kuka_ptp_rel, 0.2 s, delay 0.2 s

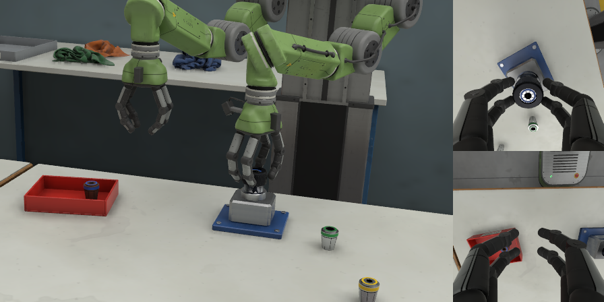R joints 25 -15 61 68 117 151 3, 443 -363 159, 0 0 -100, 0 100 0, 31, tips 18 -23 147, 18 24 147, -18 23 147, -18 -23 147. L joints -33 33 11 57 135 127 138, 533 -99 108, 0 0 -100, -87 50 0, 45, tips 18 31 146, 18 -31 146, -18 -31 147, -18 30 146. Torso joints 848. Base. Camera 1787 73 544, -94 -18 -30, -20 98 5

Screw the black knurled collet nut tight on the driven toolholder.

R: GRIP(30.5)
L: PTP_REL {A1 -0.18, A2 -0.16, A3 -0.10, A4 0.38, A5 -0.04, A6 -0.31, A7 2.45}
L: GRIP(36.0)
L: SET_thumb({thumb_x 0.0, thumb_y -1.5, thumb_z 0.0})
L: SET_index({index_x 0.0, index_y 1.2, index_z 0.0})
L: SET_middle({middle_x 0.0, middle_y 1.9, middle_z 0.0})
L: SET_ring({ring_x 0.0, ring_y -1.5, ring_z 0.0})
